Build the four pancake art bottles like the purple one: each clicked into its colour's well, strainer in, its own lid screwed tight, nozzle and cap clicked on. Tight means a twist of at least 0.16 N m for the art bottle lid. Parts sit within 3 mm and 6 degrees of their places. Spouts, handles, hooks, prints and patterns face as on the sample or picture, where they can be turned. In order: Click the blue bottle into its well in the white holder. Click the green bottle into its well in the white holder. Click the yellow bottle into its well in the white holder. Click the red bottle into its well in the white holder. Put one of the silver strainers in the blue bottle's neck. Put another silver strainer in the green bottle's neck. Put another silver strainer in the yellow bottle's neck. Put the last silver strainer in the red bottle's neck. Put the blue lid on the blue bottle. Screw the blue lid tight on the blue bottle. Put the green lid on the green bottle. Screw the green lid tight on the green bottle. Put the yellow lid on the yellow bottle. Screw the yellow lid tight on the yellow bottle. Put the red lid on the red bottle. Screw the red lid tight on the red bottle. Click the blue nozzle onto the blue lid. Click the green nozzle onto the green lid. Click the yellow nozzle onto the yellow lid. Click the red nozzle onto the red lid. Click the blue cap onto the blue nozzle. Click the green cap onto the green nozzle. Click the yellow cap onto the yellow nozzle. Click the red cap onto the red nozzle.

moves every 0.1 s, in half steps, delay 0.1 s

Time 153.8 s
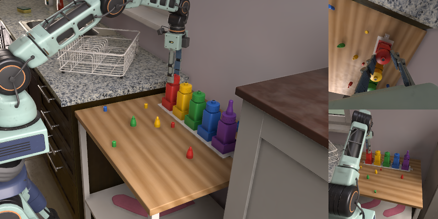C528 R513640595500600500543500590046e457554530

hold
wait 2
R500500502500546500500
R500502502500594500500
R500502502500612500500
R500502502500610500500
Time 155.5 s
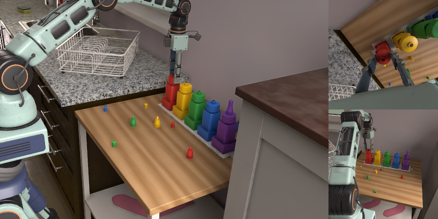C528 R514640595500600500508500400046e449553539

R500502500500612500500
R498502500500610500500
R498502500500612500500
R498502500500610500500
R500502500500610500500
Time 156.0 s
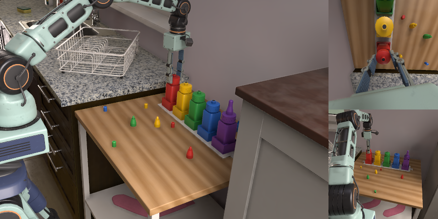C528 R514640595500600501418500442046e445553542

R500502500500602500500
R500502500500564500500
R500502500500522500500
R500502500500504500500
hold
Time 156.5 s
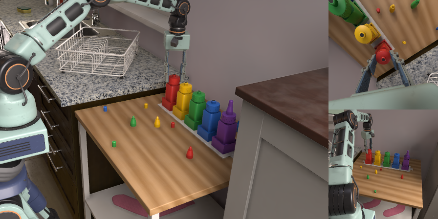C528 R514641595500600501401500488046e444554544

R500502502500500500510
hold
hold
hold
R500498498500492500500
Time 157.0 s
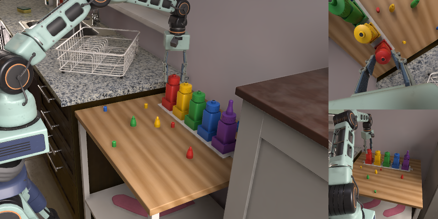C528 R514641595500600501401500488056e444554544

R500498500500454500500
R500498502500414500500
R502500502500396500500
R500500500500390500500
R500500498500388500500
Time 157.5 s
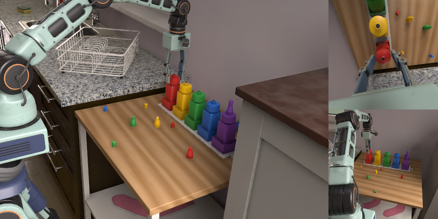C528 R514641595499600501435500424056e446553541

R500498500500390500500
R500500500500390500500
R500500500500392500500
R500500500500390500500
R500500500500392500500
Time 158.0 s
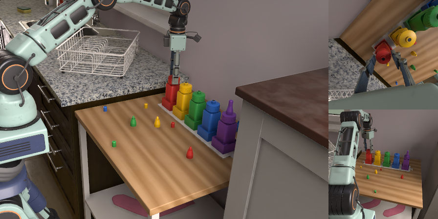C528 R514640595499600500532501405056e450553537

R500502500500392500500
R500500500500390500500
R500500500500390500500
R500500500500390500500
R498500500500392500500
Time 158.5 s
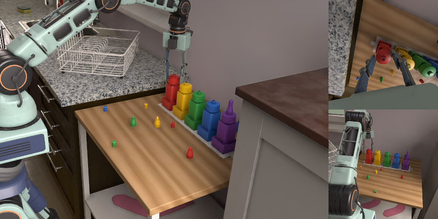C528 R514640595499600500594501467056e452553535

R500500500500390500500
R500500502500390500500
R500502500500390500500
R500500500500390500500
R500498500500398500494
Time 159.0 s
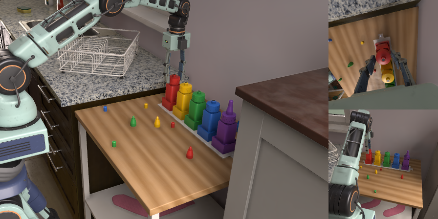C528 R513640595500600500570500572056e456554530

R500500502500432500500
R500500500500470500500
hold
hold
R500500500500500500494
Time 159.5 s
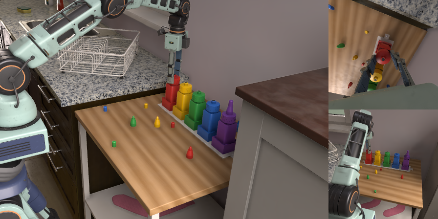C528 R513640595500600500544500590050e457554530

hold
hold
hold
R500502502500546500500
R500502502500592500500
R500502502500606500500
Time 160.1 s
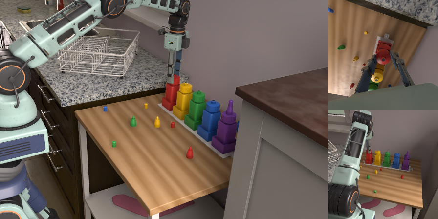C528 R513640595499600500563500578046e456554531

R500502500500610500500
R500502500500610500500
R500502500500610500500
R500502500500610500500
R500502500500608500500
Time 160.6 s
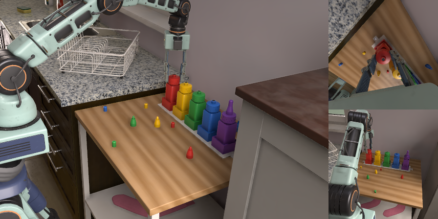C528 R514641595499600501599501486046e453553534

R500502500500608500500
R500502500500610500500
R500502500500610500500
R500502500500610500500
R500502500500610500500
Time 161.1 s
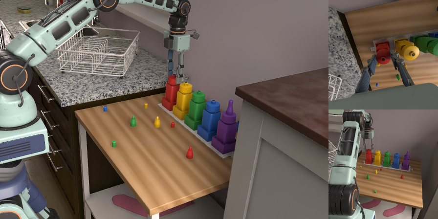C528 R514641595500600501550501413046e450553537

R500502500500610500500
R500502500500608500500
R500502500500610500500
R500502500500608500500
R500502500500606500494
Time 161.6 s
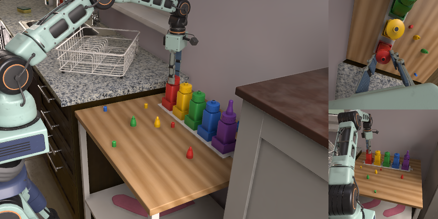C528 R514641595500600500443500418046e446553541

R500502500500586500500
R500502500500566500500
R500502500500554500500
R500502500500546500500
R500502498500536500500
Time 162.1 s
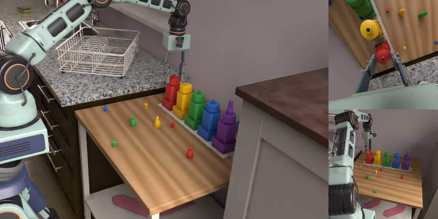C528 R514641595500600500404500471047e445554543

R500502498500524500500
R500500500500514500500
hold
hold
R500500500500520500500
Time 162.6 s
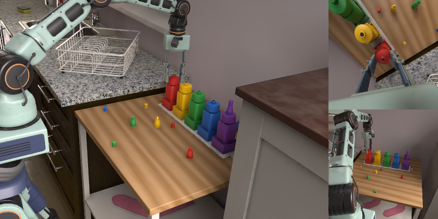C528 R514641595500600500401500486046e444554544

R500500500500538500500
R500500500500536500500
R500502500500520500500
R500502500500510500500
hold
